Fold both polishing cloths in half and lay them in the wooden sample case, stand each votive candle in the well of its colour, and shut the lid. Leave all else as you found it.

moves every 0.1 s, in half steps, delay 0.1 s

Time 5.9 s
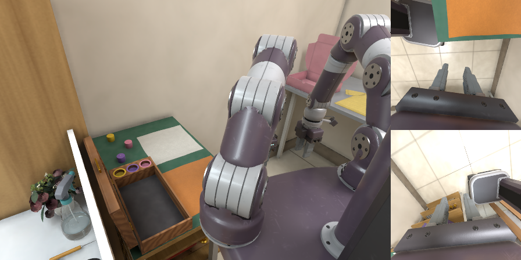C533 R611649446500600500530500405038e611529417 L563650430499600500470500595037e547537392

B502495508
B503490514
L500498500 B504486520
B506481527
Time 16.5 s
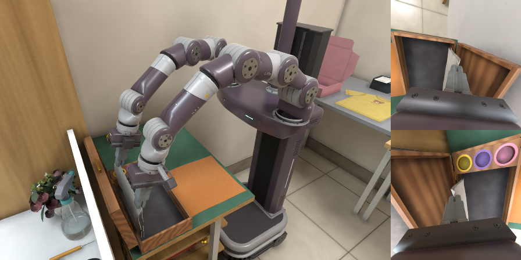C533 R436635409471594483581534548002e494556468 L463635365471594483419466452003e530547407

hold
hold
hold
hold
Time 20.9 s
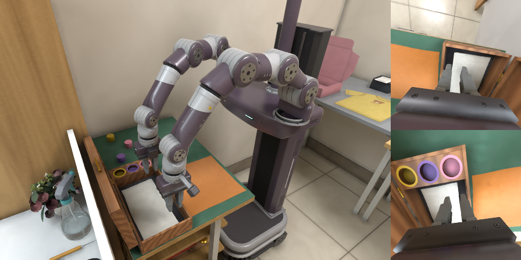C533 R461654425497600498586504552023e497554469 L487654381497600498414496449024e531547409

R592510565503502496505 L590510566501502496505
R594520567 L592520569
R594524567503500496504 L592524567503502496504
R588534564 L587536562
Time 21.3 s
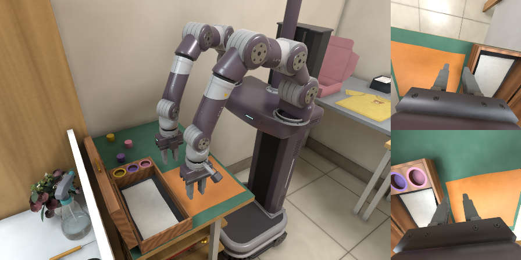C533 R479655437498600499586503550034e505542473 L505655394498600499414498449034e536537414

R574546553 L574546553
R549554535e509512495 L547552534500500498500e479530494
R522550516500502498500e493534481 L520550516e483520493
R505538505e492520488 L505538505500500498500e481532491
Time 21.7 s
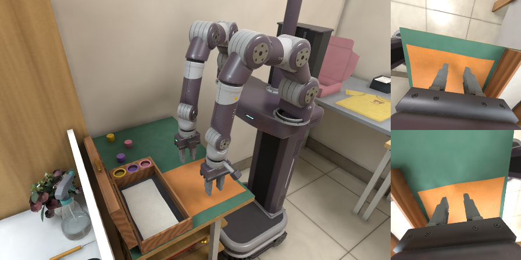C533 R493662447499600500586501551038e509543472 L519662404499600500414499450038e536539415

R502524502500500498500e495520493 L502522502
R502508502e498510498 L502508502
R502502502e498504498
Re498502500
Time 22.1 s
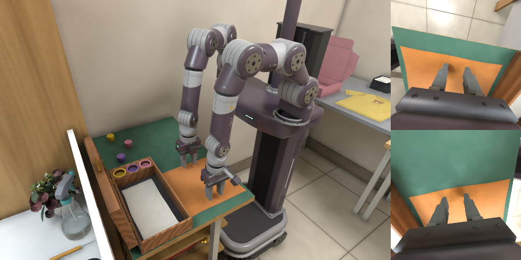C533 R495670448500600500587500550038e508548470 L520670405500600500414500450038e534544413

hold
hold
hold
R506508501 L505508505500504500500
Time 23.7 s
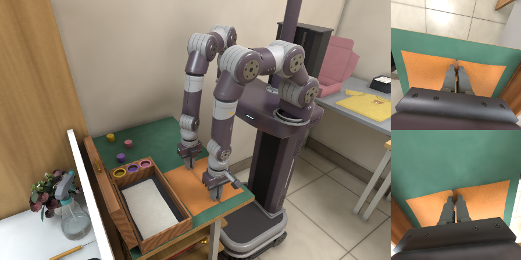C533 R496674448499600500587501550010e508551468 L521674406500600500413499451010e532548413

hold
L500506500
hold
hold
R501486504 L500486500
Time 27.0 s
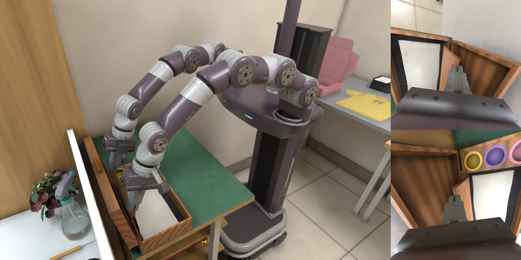C533 R431637406466592480579539547002e493561467 L457637364467592480421461453003e528550408

R506516503500500498500 L504516503502500498500
R511532508503500494500 L511534508503500494500
R524546516506500491500 L524548516506500491500
R536550525508500487500 L536550525508500487500
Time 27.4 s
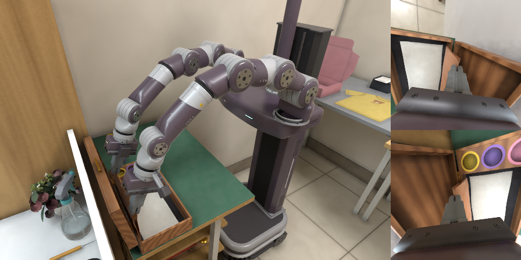C533 R432642406469593482580536548002e492563467 L459642364469593481420464452003e527552407

R549552533511500484500 L551550531509500483500
R557548536511500482500 L557548534509500483500
R553544533509500483500 L551544533509500483500
R546544530509500485500 L546544528509500485500
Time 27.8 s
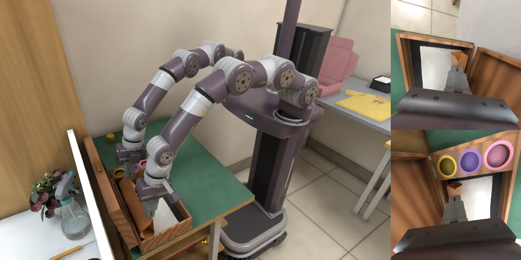C533 R442653412480597488583523550002e493565467 L469653371480597488417476450003e527554407

R542546528508500487500 L542544526508500487500
R542546528508500487500 L542546526508500487500
R540544527506500487500 L540544525508500487500
R538542525506500487500 L538542525508500487500
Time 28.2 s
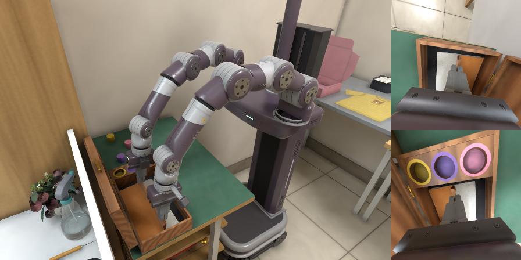C533 R450662417488599494585514551002e494567466 L476662375488599493415486449003e526557407

R535536522506500489500 L535538522506500489500
R529530519506500491500 L529530519504500490500
R518518513 L518516513503500494500
L507504505
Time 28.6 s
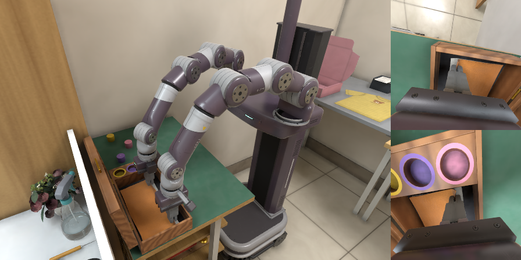C533 R457671422497600498586504551002e494570466 L484671380497600498414496449003e526562406

hold
hold
R500496502500500500515 L500496502500500500515
R502496502
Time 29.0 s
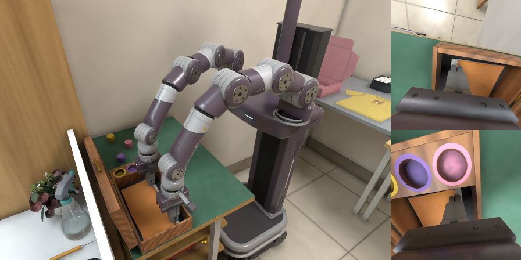C533 R458671422497600498586504551002e494571466 L484671380497600498414497449003e526562406

hold
hold
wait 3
R500476502 L502476502
R500450502 L502450502
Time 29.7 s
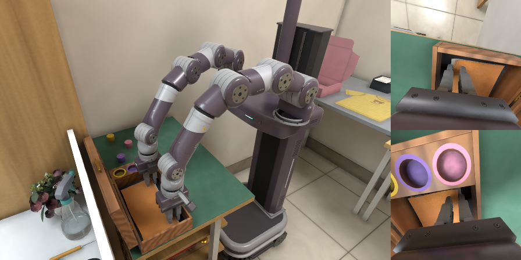C533 R458671422497600498586504551017e494570466 L484671380497600499414497449018e526562406

R500420502 L502418502
R499406508500502500504 L500402502500496502506
R482424531498514500500 L493408505501486504500
R464456555496528499504 L487428506503474509508
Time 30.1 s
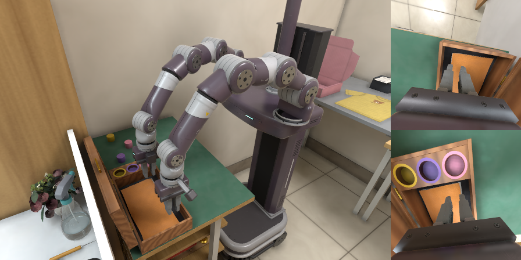C533 R457657422496600498586504551021e495559468 L484656380496600498415496448022e529551408

R454484567496536499500 L483450507504466511500
R451494571496536499504 L483464507504464511506
R454500569496538501500 L485468507504464511500
R456500568494538501503 L485470507504464513506
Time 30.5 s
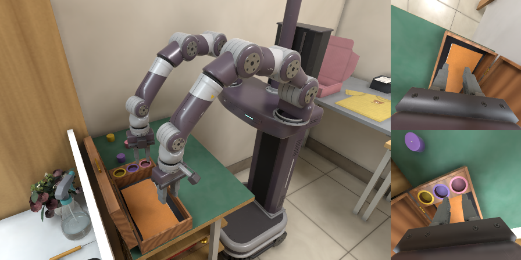C533 R448651435496600495595505530029e491552476 L481645381489599499429492430036e532543410

R456502568494538501500 L483468507506462513500
R456502566496536501504 L485470507506464511505
R454502565496536501500 L485470506504464513500
R456502566496538501503 L485470506504464513506
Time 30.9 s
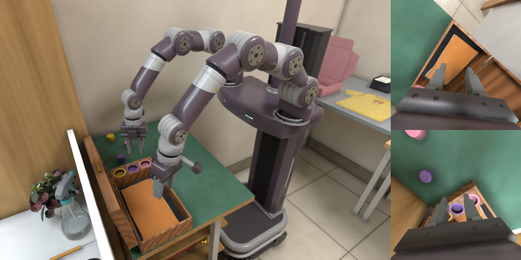C533 R439652448494600492600506503036e485550484 L477639382481598498451489414047e534538411

R456500566496538501500 L485470506504464513500
R457500564496538501504 L485470504504462513506
R457502562494536501500 L487472504504464511500
R457502562494536501503 L487470504504464511505
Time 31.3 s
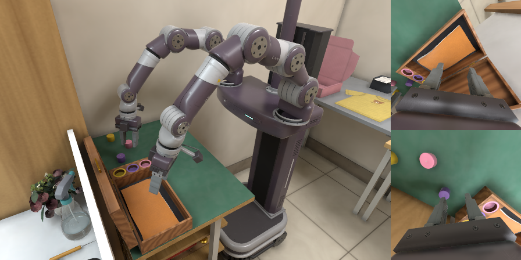C533 R429652462491599491597506475043e480549492 L474633383473596495477488403059e536534414

R457500564496536501500 L485470504504464513500
R456500566496538501504 L485470504504464513506
R456502566496538501500 L487472506504464513500
R454502565496538501504 L487470504504464513506
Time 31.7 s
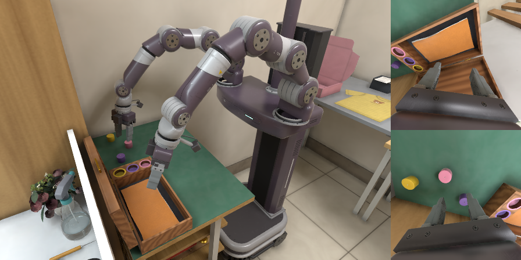C533 R421653474489599489588505453051e476551501 L471628384467594490501490401070e538530417

R454502565496536501500 L487468504504464511500
R454502567494536501503 L485468504504464511506
R454500569493538503500 L485468504504464513500
R454500567496536501500 L487470504504466513503
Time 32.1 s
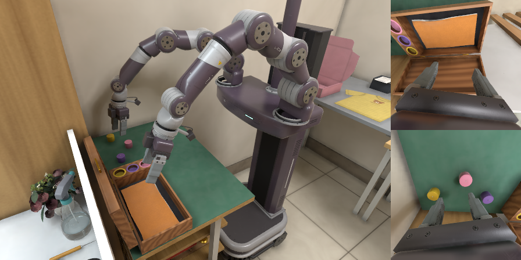C533 R411654488486598489572503431058e471554509 L467621384462591484528494404082e539527420

R462500554498528502500 L491474503503472509500
R473502540498520502500 L494482501503478507500
R486506522500512502500 L498496500501488504500
R497506508500504502503 L500506500
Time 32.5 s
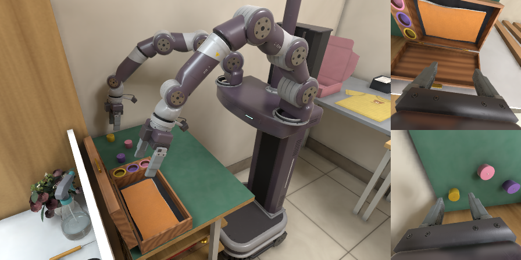C533 R401655501483598489553500415057e468558516 L464616385460589476550500413085e540525423

R504506499 L502508498
R502502498 L504504499
R502500498 L504500501
R502498500
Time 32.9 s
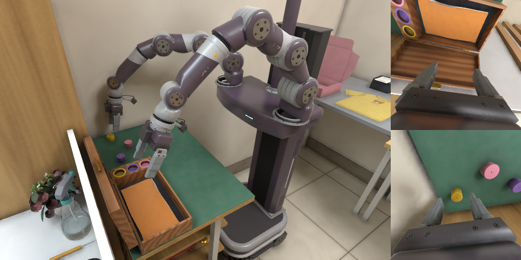C533 R401656502482598489552500414060e468560516 L464617385460588476552500414085e539526423

hold
hold
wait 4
R503496496 L505500497
hold
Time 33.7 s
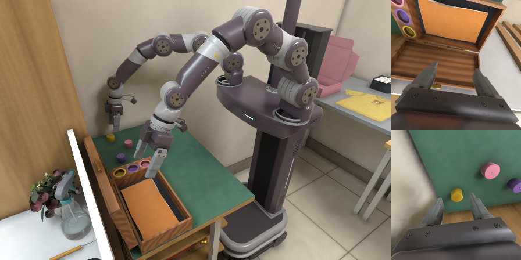C533 R401656502482598489552500414060e468560516 L464617385460588476551500414085e539526423

hold
R504498501
hold
R500498500
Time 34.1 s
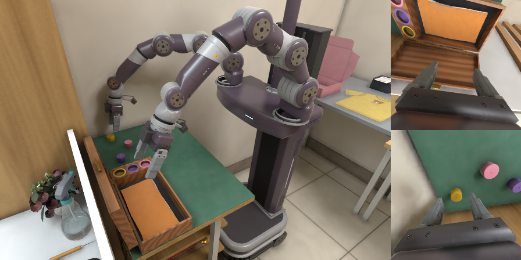C533 R401656502482598489552500414060e468560516 L464617385460588476551500414085e539526422

R491506492
R482516487
R474530483
R472538483 L502498500
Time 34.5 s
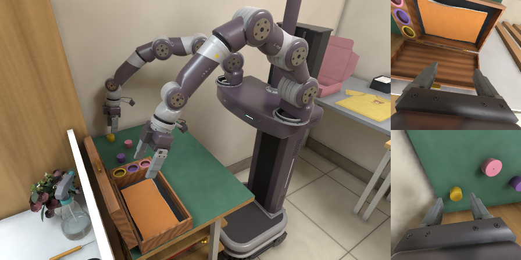C533 R398659500482598489552500414060e466563515 L464617385460588476551500414085e539526422

R484542489
R495536495500500500489
R500524498
R502514500
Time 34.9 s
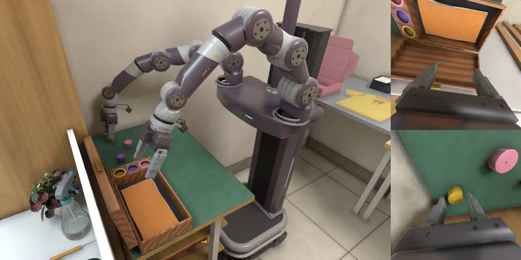C533 R394667498483598489552500414049e464576514 L464617385460588476551500414085e539526423

R502504500
R502502500
hold
hold
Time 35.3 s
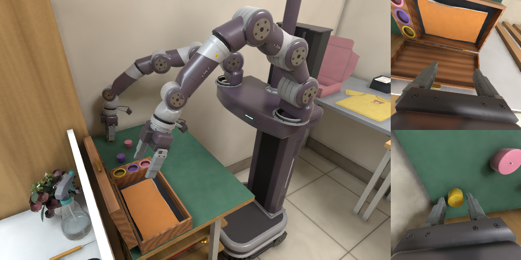C533 R394669498482598489552500414049e464578514 L464617385460588476551500414085e539526423

hold
R504500501500500502494
R504502501500500502460
R504500501500500500460
R504498501500500500490
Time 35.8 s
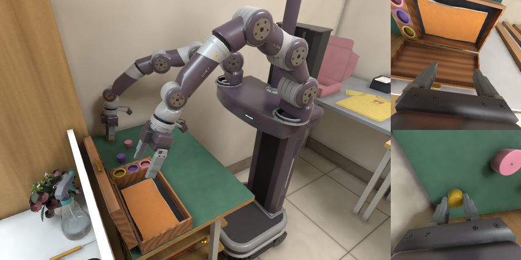C533 R394669498482598489552500414034e464578514 L464617385460588476551500414085e539526423

R502498500500500500490
R502494500500500500490
R502476498
R503450496
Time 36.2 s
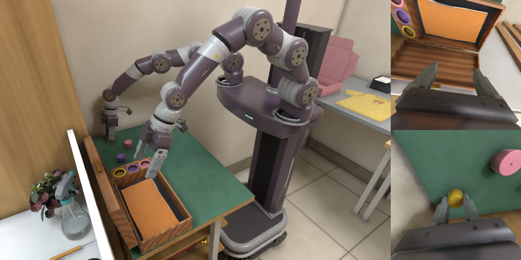C533 R394669498482598489552500414034e464578514 L464617385460588476551500414085e539526423

R506418489
R514402476
R528412446
R538440419
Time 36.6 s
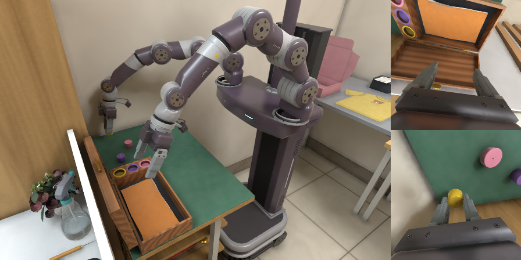C533 R395655496481598489552500414034e466565513 L464617385460588476551500414085e539526423

R545472402
R549490395
R549500393500500500500
R549500393
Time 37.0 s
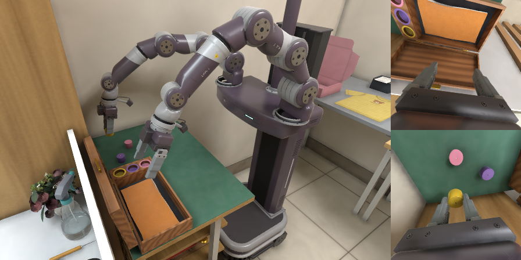C533 R403647477482598489552500414034e471557502 L464617385460588476551500414085e539526423

R549500395
R549500393
R549500395
R549500395
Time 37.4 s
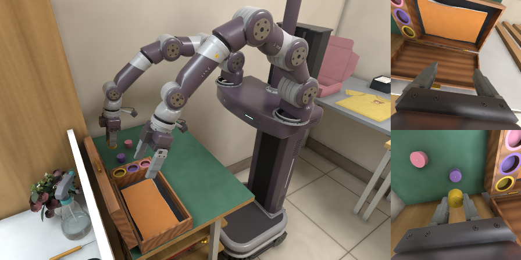C533 R413648454482598490551501414034e477558490 L464617385460588476551500414085e539526423

R549500395
R546500398
R539500417
R528502442
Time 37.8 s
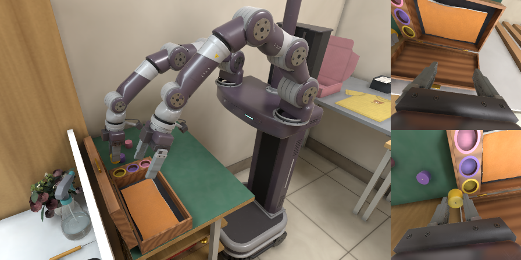C533 R423648432482598490551500414034e482563478 L464617385460588476551500414085e539526423

R515506470
R504508490
R502506502
R501502504
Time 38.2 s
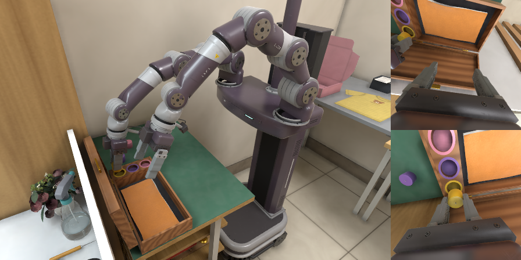C533 R426650423482598489551500414034e484568473 L464617384460588476551500414085e539526423

R502500502
hold
hold
hold
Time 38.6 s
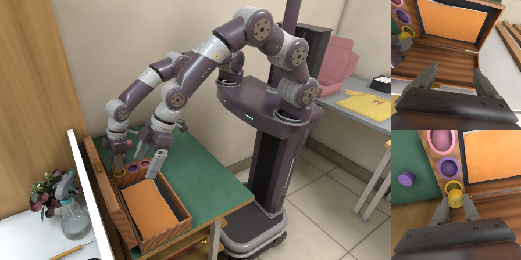C533 R426651424482598489552500414034e484569473 L464617385460588476551500414085e539526423

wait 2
R503498505
hold
R501498504
hold
R502498502
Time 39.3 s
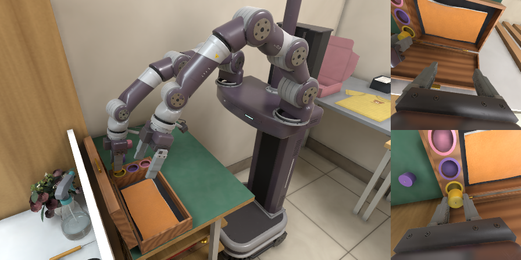C533 R426651424482598489552500414034e484568474 L464617385460588476551500414085e539526423

R504500503
R505510505
R505520507
R505524507
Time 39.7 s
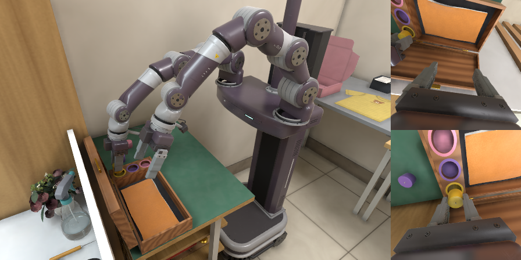C533 R427652424482598489552500414034e484568474 L464617385460588476551500414085e539526423

R503522505
R504522503
R502520502
R502512502
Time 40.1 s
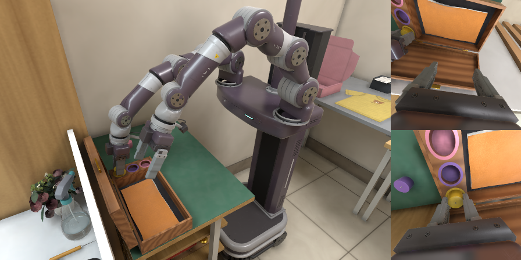C533 R427657425482598489552500414034e484571474 L464617385460588476551500414085e539526423

hold
hold
R504498503502500500514
R502496502
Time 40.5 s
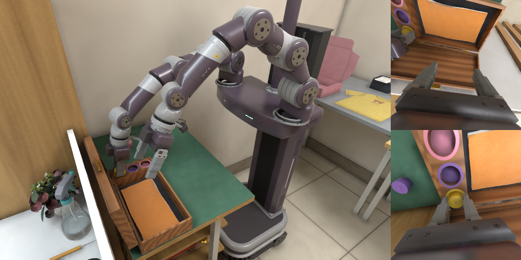C533 R427659425482598489551500414037e484573473 L464617385460588476551500414085e539526423

hold
hold
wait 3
R503478505
R502460513500500500503
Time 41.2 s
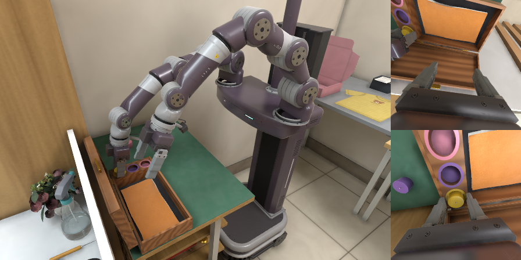C533 R427659425482598490552501414048e484573473 L464617385460588476551500414085e539526423

R499460542500500498500
R497476579501500496503
R495490601503500494500
R494504607503500494504
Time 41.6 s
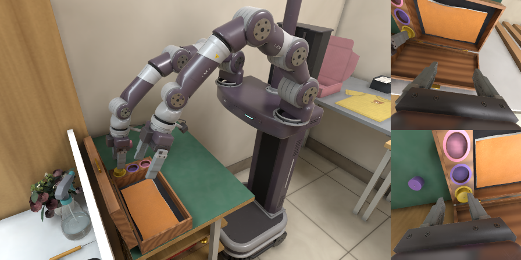C533 R426652433483598490551500414054e483562478 L464617384460588476551500414085e539526423

R494510607503500494500
R495510603505500495500
R498508583
R498506559503500496500
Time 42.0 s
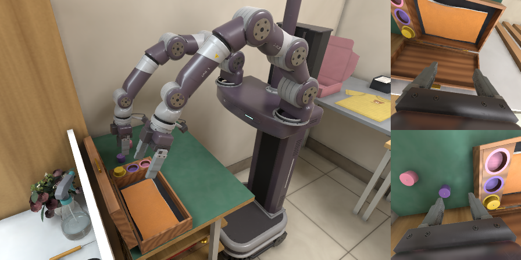C533 R425654455487599492552500414058e480554488 L464617385460588476551500414085e539526423

R499508532
R500510512
R502508502
R502504500
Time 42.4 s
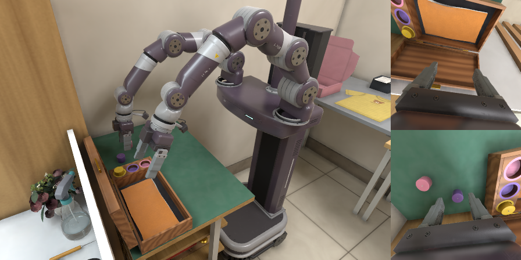C533 R424656463488599493552500414058e478554492 L464617385460588476551500414085e539526423

hold
hold
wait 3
R502498498
hold
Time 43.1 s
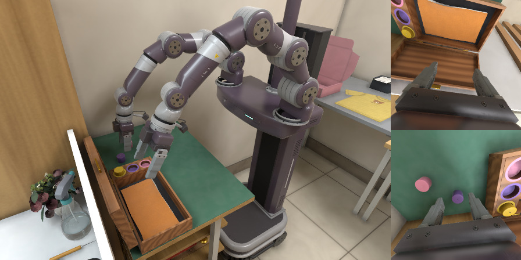C533 R424657463488599493552500414058e478555492 L464617385460588476551500414085e539526423

hold
hold
R491506492
R480516484
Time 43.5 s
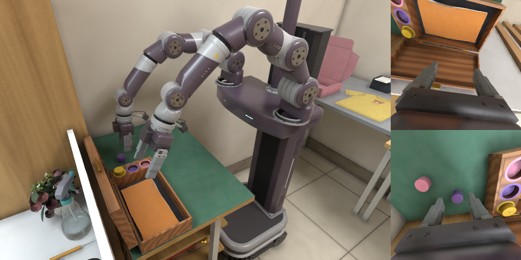C533 R424657463488599493552500414058e478555492 L464617385460588476551500414085e539526423

R475532481
R473542481
R482542489
R495536495500500502492
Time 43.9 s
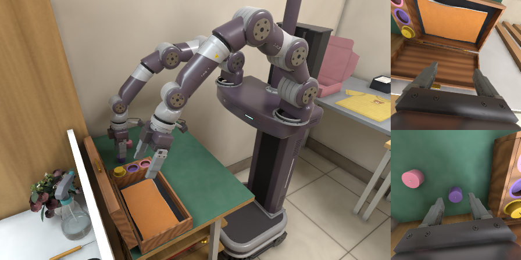C533 R418664459489599493552500414058e475565490 L464617385460588476551500414085e539526423

R500524500
R502514500
R502506500
hold
